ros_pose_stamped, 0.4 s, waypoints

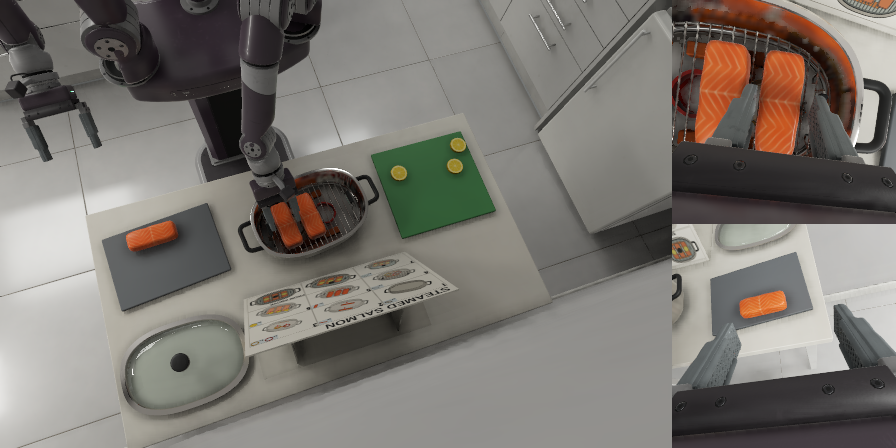R 211 -359 221, 80 0 -60, -4 -100 -5, 94. L 460 26 77, 53 4 -84, 6 -100 -1, 53. Base. Camera 818 -42 1128, -28 16 -95, 35 94 6
right_pose: {position: {x: 0.2111, y: -0.3593, z: 0.2210}, orientation: {x: -0.893, y: 0.027, z: -0.448, w: 0.012}}
right_gripper: {position: 0.0940}
left_pose: {position: {x: 0.4596, y: 0.0265, z: 0.0773}, orientation: {x: -0.960, y: -0.028, z: -0.278, w: 0.014}}
left_gripper: {position: 0.0527}
base: {forward: 0.0000, left: 0.0000, turn_left: 0.000}

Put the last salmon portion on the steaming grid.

right_pose: {position: {x: 0.2105, y: -0.3590, z: 0.2213}, orientation: {x: -0.893, y: 0.027, z: -0.448, w: 0.012}}
left_pose: {position: {x: 0.4491, y: -0.0139, z: 0.1170}, orientation: {x: -0.960, y: 0.096, z: -0.263, w: -0.020}}
